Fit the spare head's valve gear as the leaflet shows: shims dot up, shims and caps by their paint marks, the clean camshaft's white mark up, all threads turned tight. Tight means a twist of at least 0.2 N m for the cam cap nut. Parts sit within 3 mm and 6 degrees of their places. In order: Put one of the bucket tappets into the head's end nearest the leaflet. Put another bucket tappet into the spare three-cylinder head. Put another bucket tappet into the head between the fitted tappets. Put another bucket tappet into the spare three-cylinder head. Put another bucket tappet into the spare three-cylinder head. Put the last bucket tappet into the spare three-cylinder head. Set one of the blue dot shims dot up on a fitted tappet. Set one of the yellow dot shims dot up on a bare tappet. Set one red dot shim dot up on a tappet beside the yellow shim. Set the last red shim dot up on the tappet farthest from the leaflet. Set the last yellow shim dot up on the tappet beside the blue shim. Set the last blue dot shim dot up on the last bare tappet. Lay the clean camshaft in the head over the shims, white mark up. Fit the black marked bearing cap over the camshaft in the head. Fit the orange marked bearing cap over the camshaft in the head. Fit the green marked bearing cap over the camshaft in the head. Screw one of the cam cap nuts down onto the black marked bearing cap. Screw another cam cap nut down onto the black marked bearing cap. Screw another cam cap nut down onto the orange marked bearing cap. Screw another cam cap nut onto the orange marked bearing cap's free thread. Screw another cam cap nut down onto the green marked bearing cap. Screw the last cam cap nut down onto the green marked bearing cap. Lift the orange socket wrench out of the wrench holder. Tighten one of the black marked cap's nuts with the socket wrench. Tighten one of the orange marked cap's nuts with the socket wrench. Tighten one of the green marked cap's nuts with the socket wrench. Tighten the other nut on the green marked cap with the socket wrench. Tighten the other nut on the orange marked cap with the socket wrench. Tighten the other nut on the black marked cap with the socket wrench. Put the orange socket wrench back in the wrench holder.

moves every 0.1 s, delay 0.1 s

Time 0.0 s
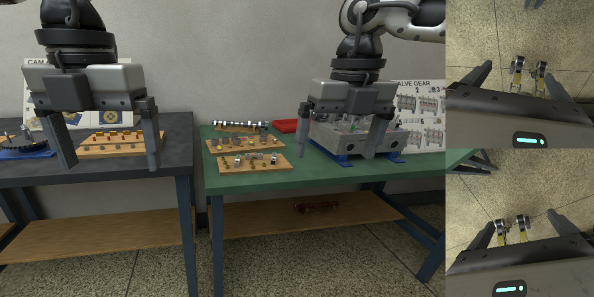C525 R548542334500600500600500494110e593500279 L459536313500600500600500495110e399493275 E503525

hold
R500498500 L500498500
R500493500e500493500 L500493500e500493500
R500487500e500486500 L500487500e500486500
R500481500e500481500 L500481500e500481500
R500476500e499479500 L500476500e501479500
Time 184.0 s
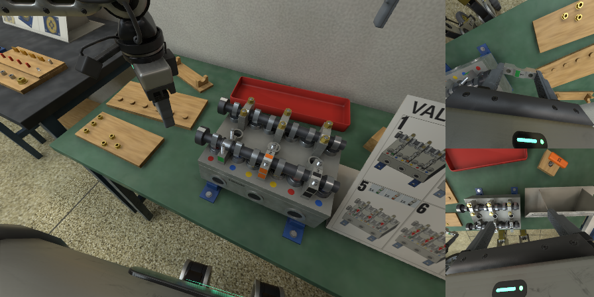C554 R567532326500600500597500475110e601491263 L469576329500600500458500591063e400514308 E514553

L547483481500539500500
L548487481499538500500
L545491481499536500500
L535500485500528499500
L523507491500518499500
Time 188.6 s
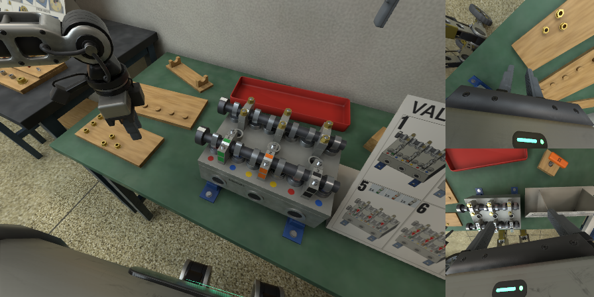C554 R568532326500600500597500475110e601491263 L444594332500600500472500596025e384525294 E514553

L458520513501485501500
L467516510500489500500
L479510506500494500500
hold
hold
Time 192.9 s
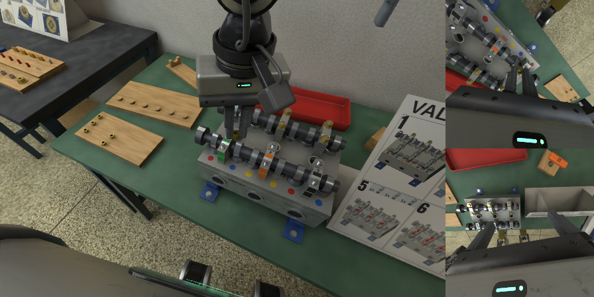C554 R568532326500600500597500475110e600491263 L506567308499600500401499488012e436502319 E514553

L552490491500483500500
L551495491500484500500
L548502491500484499500
L539512493500485499500
L529520495501488499500
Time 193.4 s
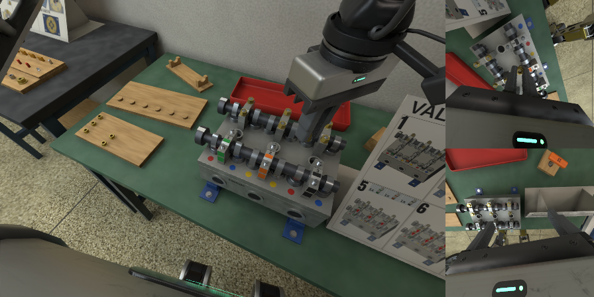C554 R567532326500600500597500475110e600491263 L533563303499600499410499457012e463499315 E514553

L517525498501491499500
L507524499500494499500
L501515500
hold
L500500500
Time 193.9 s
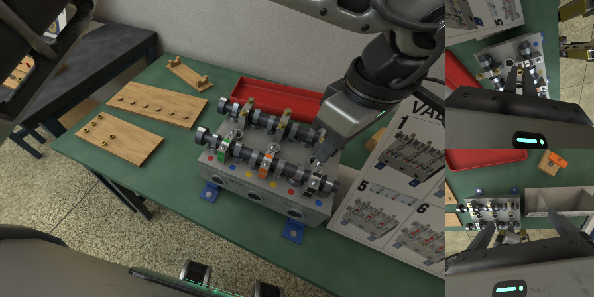C554 R567532326500600500597500475110e601491263 L542574301500600500417500444012e472504314 E514553

hold
hold
L500502501
L500504501
L500505500500500501500
L500505500
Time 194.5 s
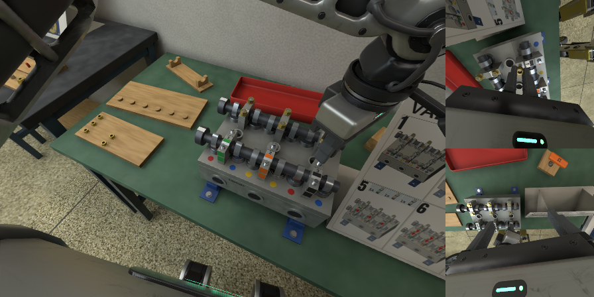C554 R568532326500600500597500475110e601491263 L542575301500600500417500444012e472504314 E514553

L500504500
L500504500
L500505500
L500505500
hold
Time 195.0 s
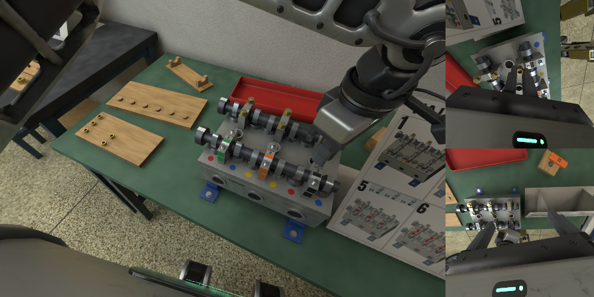C554 R568532326500600500597500475110e601491263 L542577301499600500417499444012e473506314 E514553

hold
hold
L500500500500524500500
L500500500500549500500
L500500500500558500500
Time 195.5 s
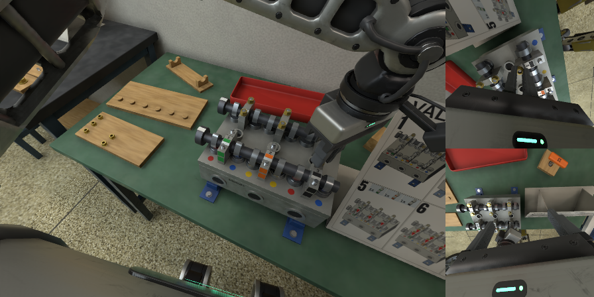C554 R568532326500600500597500475110e601491263 L542578301499600500406499466012e473507315 E514553

L500500500500559500500
L500500500500559500500
L500500500500559500500
L500500500500559500500
L500500500500559500500
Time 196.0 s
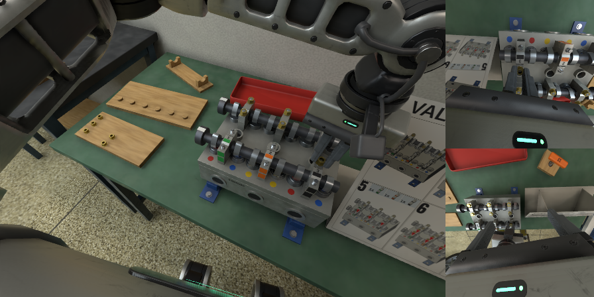C554 R567532326500600500597500475110e601491263 L542578301500600500427500568012e473512317 E514553

L500500500500559500500
L500500500500560500500
L500500500500560500500
L500500500500559500500
L500500500500559500500
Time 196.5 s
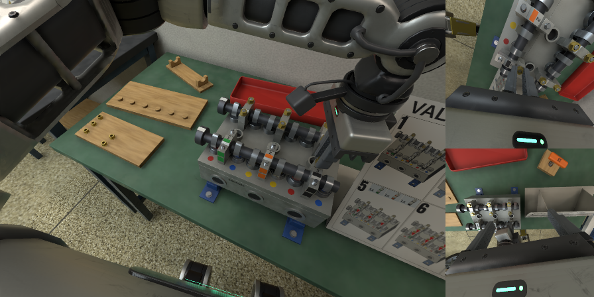C554 R567532326500600500597500475110e601491263 L542578301500600500528500596012e472517318 E514553

L500500501500559500500
L500500501500559500500
L500500501500559500500
L500500501500560500500
L500500501500560500500
